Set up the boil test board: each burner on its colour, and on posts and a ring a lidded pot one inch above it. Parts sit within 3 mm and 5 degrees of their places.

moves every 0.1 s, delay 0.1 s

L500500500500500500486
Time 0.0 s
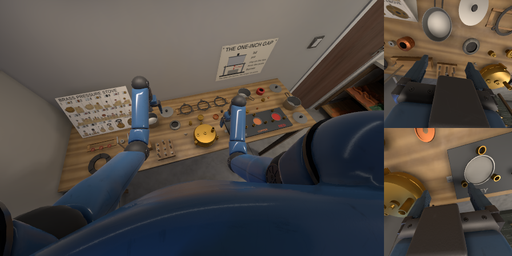C560 R564693365500600500598500522094e554648287 L439666370500600500598500522094e443630293

R496497504501500500500 L495501499500503500500
R491493512503500501500 L488503498500509500500
R480488521504500501500 L476507495501517500500
R467485527505500501500 L464510492502525500500
R454486526505501501500 L456512488503531500500
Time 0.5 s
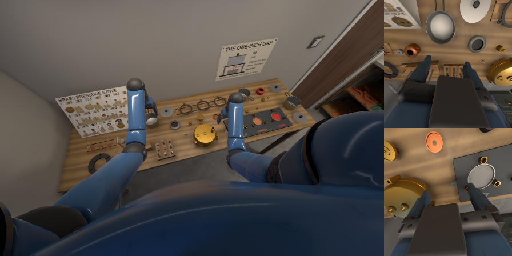C560 R557689372499600504598500522094e553646290 L431668368500600501600500503080e440631292

R444491519504502501500 L451513484505536499500
R439495509 L449513480504539499500
R438499500500500500500 L449511479502539499500
R438502494499498500500 L454509480501537500500
R439505491 L460508480501533500500
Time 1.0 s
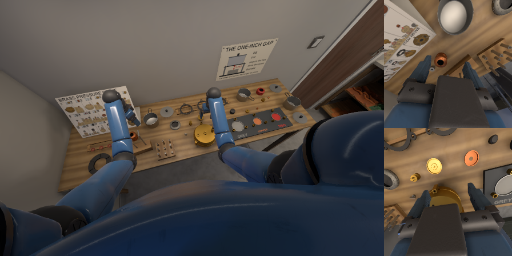C560 R525686378499600508598499521094e544643297 L405675359505600506578500438080e429636283

R440508492499498500500 L469507484501526499500
R439511494499497500500 L479505489500518499500
R440514497 L489502494500510500500
R441517499500498501500 L496500497
R444518501
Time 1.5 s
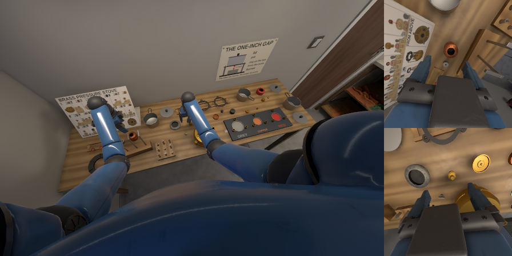C560 R492692375499600507597499525094e530640299 L392678352508600505551500414080e423636280

R448519503501499501500
R458516504 L501500500
R472511503501499501500
R485506502
R495502501
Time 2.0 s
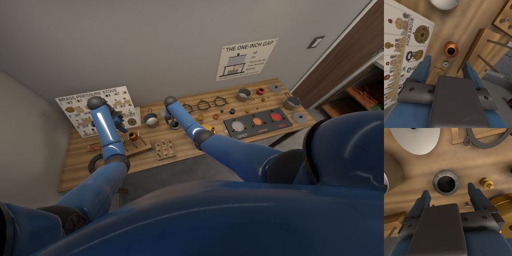C560 R469701376499600508596499527094e516630307 L392678352508600504551500414080e423637280

hold
hold
hold
hold
R500506500
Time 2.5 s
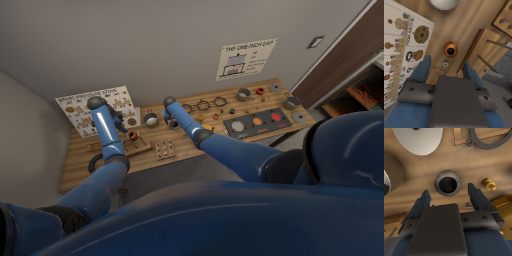C560 R468701376498600508596500527094e515629307 L392678352508600504551500414080e422637280

R500514500
R500519500501500501500
R500521500
R500519500
R500514500500500500460
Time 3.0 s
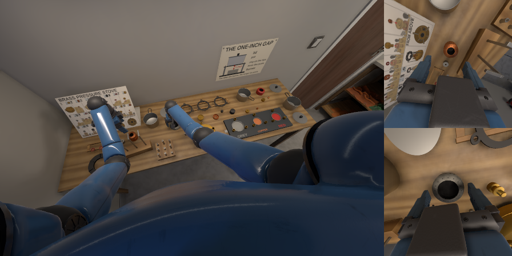C560 R468710376497600509596500527094e514627309 L392678352508600504551500414080e423637280

R500507500500500500460
R500502499500500500460
hold
R500499500500500500460
R500499500500500500490
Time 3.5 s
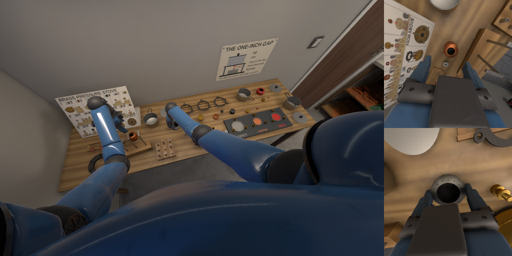C560 R468713376497600509596500527081e513625311 L392678352508600504551500414080e423637280

R500498500500500500490 L500499500
R501491500500500500490 L501496497500501501500
R504481502 L502492494499502501500
R513469504501500500500 L504491493500501500500
R523460507 L505492494
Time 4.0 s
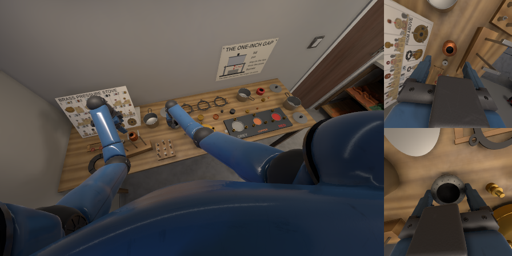C560 R469707377497600509596500527081e515627309 L393676351507600504550500413080e423637279

R536462509501501500500 L504495496500499500500
R546469512
R553478513
R557486513499500499500
R559492512498500499500
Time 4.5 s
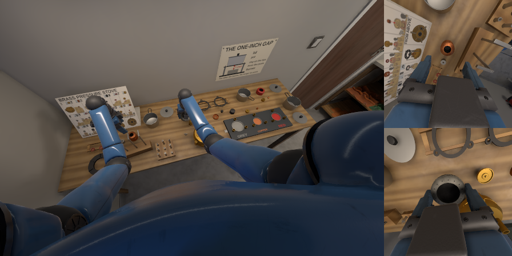C560 R492690383497599510597500526081e527635305 L394674349507600504551500414080e424638278

R559494511 L500500500
R559496508
R560497504499500499500
R560499500
R559500496
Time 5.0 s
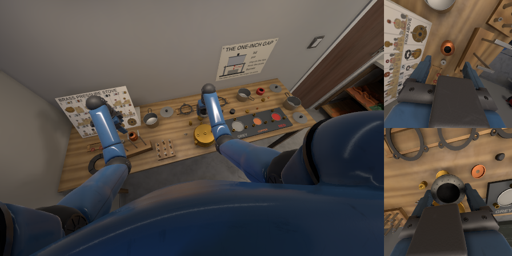C560 R525688387497600508596500526081e540638305 L394674350507600504551500414080e424638278

R558501492
R558503487
R557505483
R556508482501500500500
R555512482
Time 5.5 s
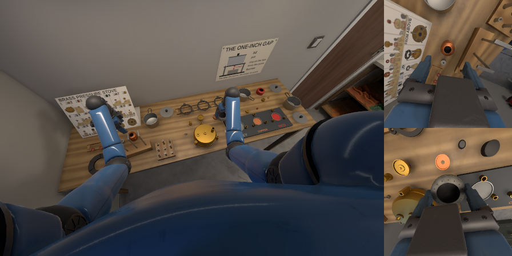C560 R557690381497600508596500526081e553643298 L394674349507600504551500414080e424638278

R553516484
R549519486
R543520489
R531517492
R519512495
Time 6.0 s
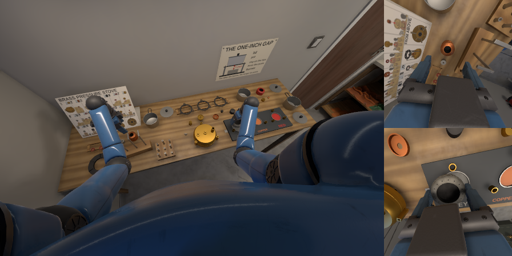C560 R584699373497600509596501526081e561645292 L394674350507600504551500414080e423638278

R508505498
R502501499
hold
hold
L501509500
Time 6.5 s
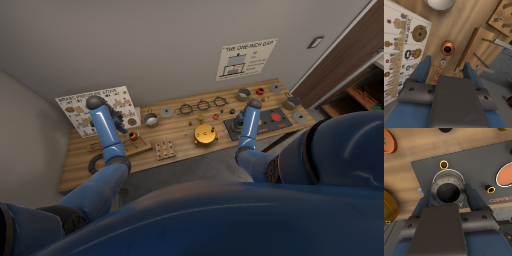C560 R588702373498600509596500526081e563645292 L394674350507600504551500414080e424638278

R500500500 L501520500
R500504501 L500531500501500499500
R500508501499500500500 L500538500
R500510501 L500542500
R500510501 L501541501
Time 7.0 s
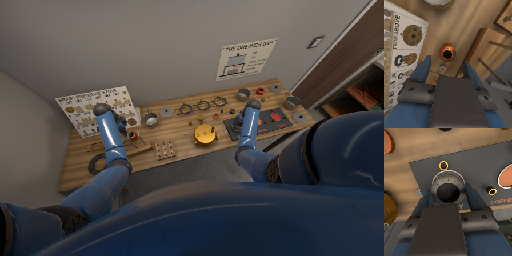C560 R588704373497600508596500526081e563645293 L394689350508600505550500414080e424639276

R500509501 L501535500
R500508501 L500528500
R500506500 L500523500
R500503499500500500513 L500518500500500501460
R500501499 L500510499500500500460
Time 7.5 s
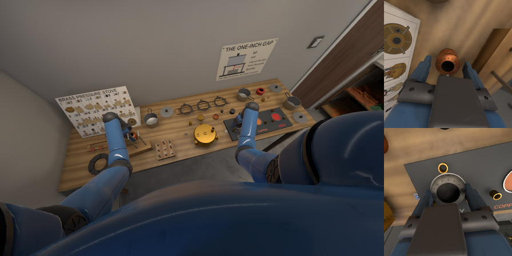C560 R587709373497600508596500526081e563644293 L394706350508600504551500414080e425640276

L500502500501500500460
hold
L500500499500500500460
L500500499500500500460
L500500499500500500490
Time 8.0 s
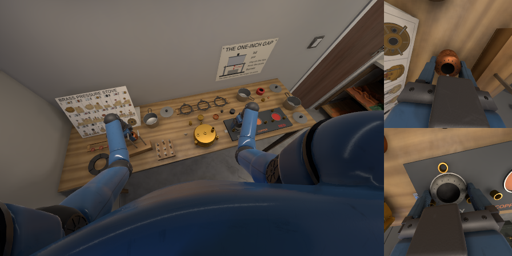C560 R587709373497600508596500526094e563644293 L394708350508600505551501414057e425640276

L500500500499500500490
R500498500 L500498500499500500490
R500491500 L500490502500500500500
R498483501 L502479505
R487481504501499500500 L508465511501497500500
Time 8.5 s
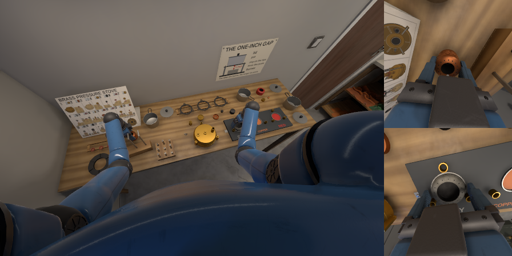C560 R588706373498600508597500526094e563644293 L394705350508600505551500414057e425639276

R472483507501499500494 L517456517500494500500
R457484511502499500500 L531458520499490500500
R446484514502498501500 L543466520499486501500
R440487515502497501500 L552476511499484500500
R438491515503497502500 L558483500500485499500
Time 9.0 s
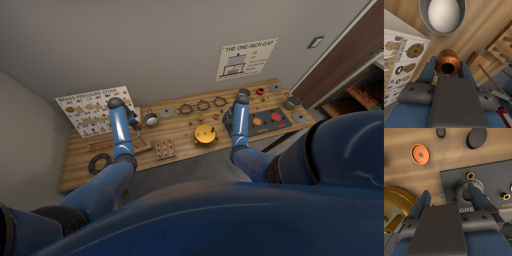C560 R566697379497599511596500529091e557645293 L410685360505600506565501424057e430638281

R438493515505498502500 L561488488501487498500
R438492515506498502500 L559491481502489498500
R437490516507498503500 L555493480501490499500
R437489517508497504500 L549493481500491499500
R438490518508497504500 L536494486499493499500
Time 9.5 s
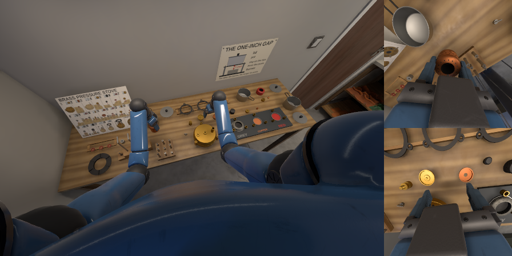C560 R531693388493598521594500533088e547644297 L442679353505599509581501441057e442644272

R439490518507497503500 L522496492499495500500
R441491515504498502500 L510498497
R446492513502498501500
R460494509
R474496505 L500499500
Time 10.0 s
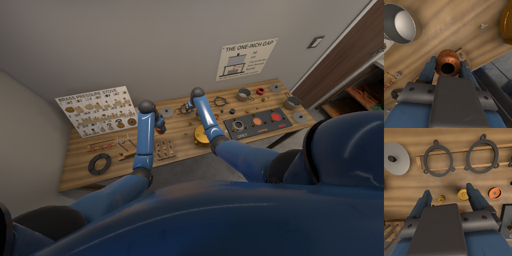C560 R500688396489595529593500537088e535638303 L451678349505600508585500447057e446646269

R488498502500499501500
hold
hold
hold
hold
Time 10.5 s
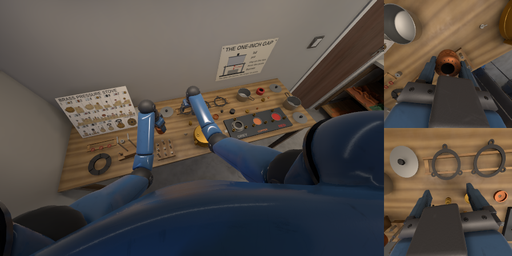C560 R495687397488595528593500538088e531636306 L451677349505600508584500446057e446645269

B501497500
B503491499
B505483498
R503501501500500500500 B508476497
B510469496
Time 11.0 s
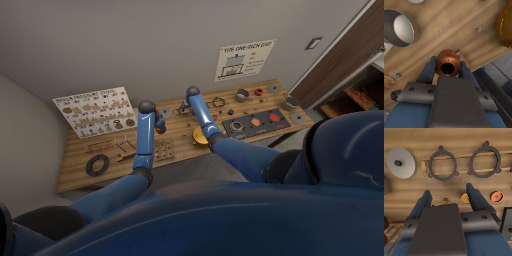C560 R496687397488595529593500538088e532636306 L452677350506599508584500446057e447646269

B511464495
L502500501 B512458495
B514454495
B516449494
B517445493
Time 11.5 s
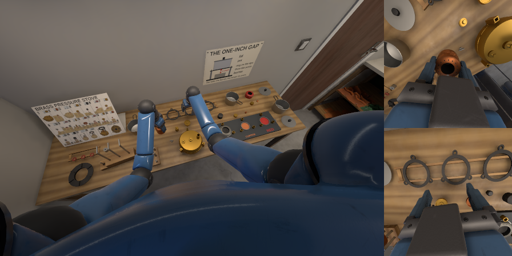C560 R495687397488595529593500538088e529636305 L451677349505600508584500446057e444645268

B518441492
R502500501 B519438492
B520436492
B521434492
B521433492
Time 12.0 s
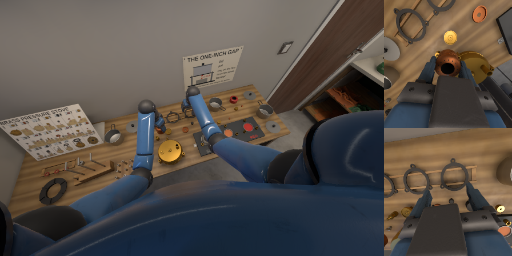C560 R495687397488595529593500538088e528636304 L451677349505600508584500446057e443645267

B520433492
B520433492
B520434492
B520436492
B519438492
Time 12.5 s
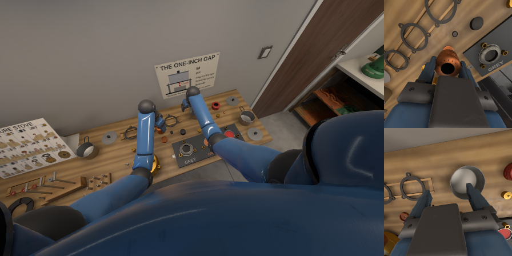C560 R495687397488595529592500538088e528636304 L451677349505600508584500446057e443645267

B518441493
B517445493
B516450494
B514455494
B512460495
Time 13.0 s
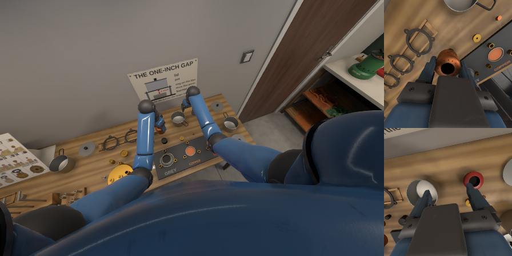C560 R495687397488595528592500538088e528636304 L450677349505600508584500446057e443645267

B510466496
B509472497
B507478497
B505484498
B503491499
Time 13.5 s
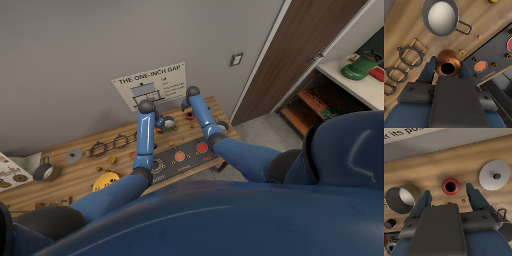C560 R495687397488595528592500538088e530636305 L450677349505600508584500446057e445645268

hold
hold
hold
hold
hold
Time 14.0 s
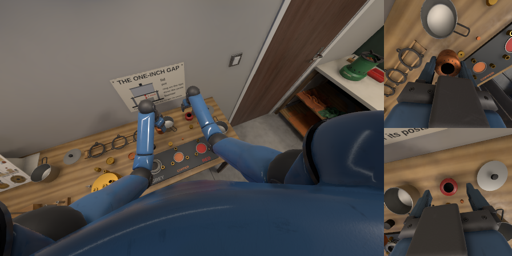C560 R495687397488595529592500538088e532636306 L451677349505600508584500446057e447645269

hold
hold
hold
hold
hold
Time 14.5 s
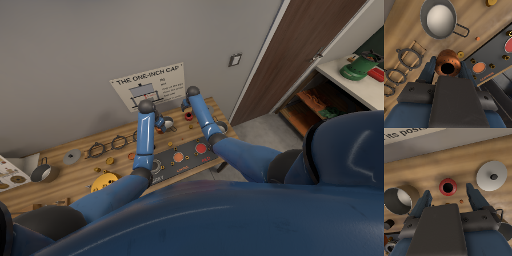C560 R495687397488595528593500538088e531636306 L451677349505600508584500446057e446645269

R495505496 L506503492500502500500
R491510493 L514508483500505500500
R490511492 L523514471500511500500
R491509493500499500500 L529519461500515500500
R494505495 L531523453500516500500
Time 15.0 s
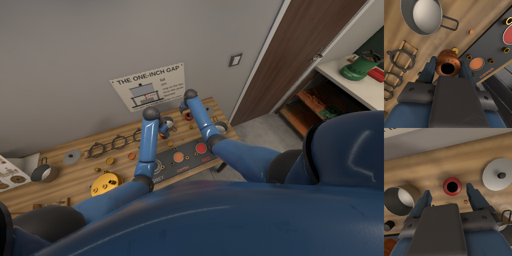C560 R491691394488595528592500538088e530637304 L458682340506600508577500437057e448648261

L530524449500515500500
L527524450499510500500
L523522454499506499500
R500500500 L516517465499504499500
L510511478500503500500
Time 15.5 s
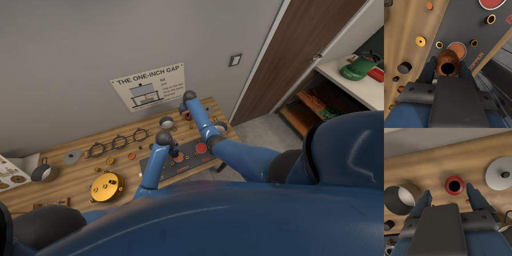C560 R490692394488595528592500539088e530637304 L473695314507600506563500422057e447652237

L505506490
hold
hold
L500499500
L500499499
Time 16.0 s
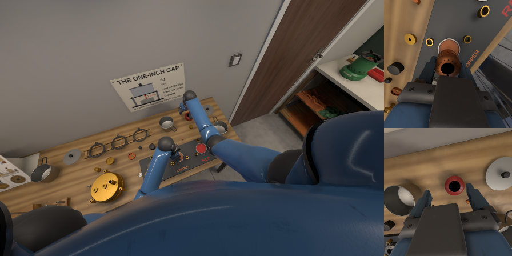C560 R490692394488595528592500539088e530637304 L475697310507600506561500421057e445653232

hold
hold
R501499499 L500499499
hold
hold
hold
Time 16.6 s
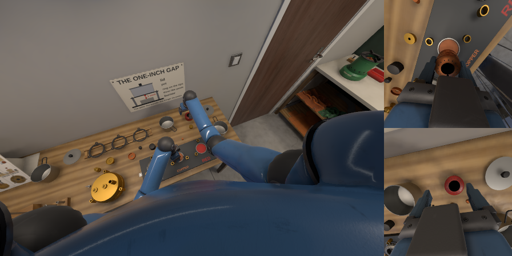C560 R490692393488595528592500539088e530637304 L475697309507600506561500421057e445653232

L505502503
R500501500 L509505507
R502507502 L509505508
R505513504 L508504507
R508519505 L505506504
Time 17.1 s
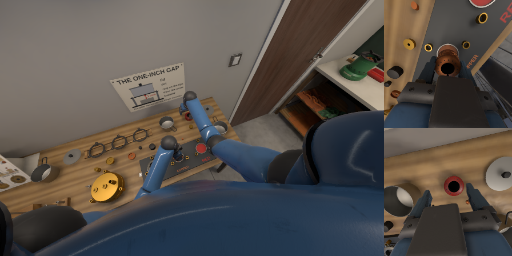C560 R491694394488595528592500539088e530637304 L478699312507600506561500421057e446653235

R509523504 L502508501
R506524502 L500509499
R503524501 L500508499
R501521500 L500506499
R500516500501501500473 L500504500499500500523
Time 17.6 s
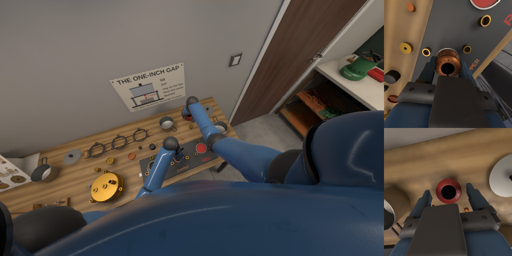C560 R494707396488595528592500539088e531636306 L479704313507600506561500421057e446653235

R500508500
R500503500500500500500 L500501500500500500500
hold
hold
hold
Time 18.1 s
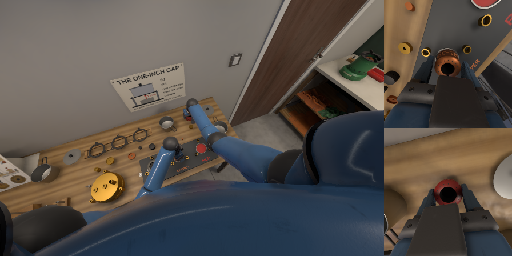C560 R494711396488595529592500538064e530635307 L479704313507600505561500421077e446653235

R500498499 L500498500
R500490498 L500490500
R500480495 L499482499
R502469487 L496480497
R504462477 L491483495500499500460
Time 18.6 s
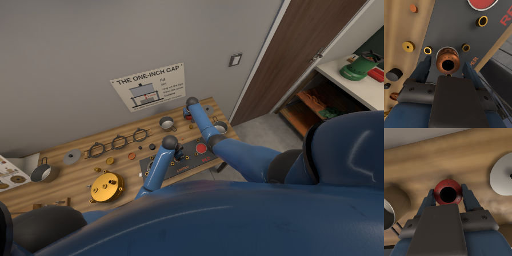C560 R494704394488595529592500538064e531637305 L479699312507600505561500421080e446653235

R508464464 L479489489499497500460
R512472453500501500500 L465494482499494501460
R516485446 L453495479500492501500
R518494443 L445494480500492501500
R520498443 L441494483500491500460
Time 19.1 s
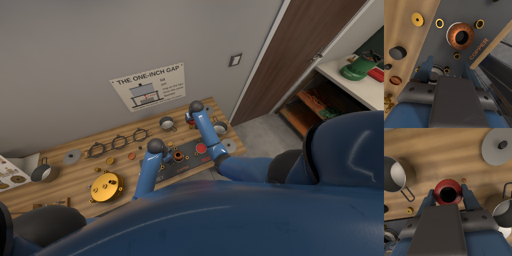C560 R501690371488595530593500537064e539647285 L461694305506600505569499427063e444652226

R522499444499500499500 L441493487501490500472
R522504444 L441492492502490500500
R521510446 L440491496502490499500
R518516451499499500500 L439490499502490499500
R514521458 L439490501503490499500
